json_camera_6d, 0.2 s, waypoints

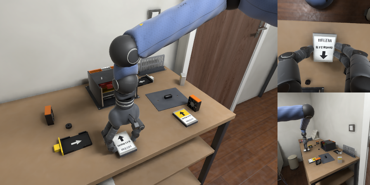R -58 185 711, -7 83 55, -88 21 -43, 63, tips 0 -42 176, 15 43 178, -15 43 178. Base. Camera 1388, 4 -83 -56
{"arm": {"position": [-0.058, 0.185, 0.711], "rotation": [0.471, 0.515, -0.716, -0.880, 0.212, -0.425], "gripper": 0.063, "thumb": [0.000, -0.042, 0.176], "index": [0.015, 0.043, 0.178], "middle": [-0.015, 0.043, 0.178]}, "base": [0.000, 0.000, 0.000]}

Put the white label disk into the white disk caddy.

{"arm": {"position": [-0.056, 0.151, 0.686], "rotation": [0.471, 0.515, -0.716, -0.880, 0.213, -0.425], "gripper": 0.048, "thumb": [0.000, -0.005, 0.164], "index": [0.015, 0.012, 0.170], "middle": [-0.015, 0.012, 0.170]}, "base": [0.000, 0.000, 0.000]}
